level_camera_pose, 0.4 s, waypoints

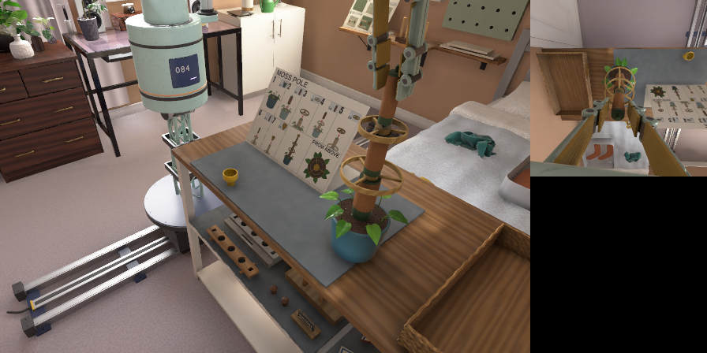R 244 232 617, 21 97 13, -51 -1 86, 46. Camera 698, 1 60 80, 100 -2 0
R561558404521597513449499586046

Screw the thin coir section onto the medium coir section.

R562557405501600501449500586046
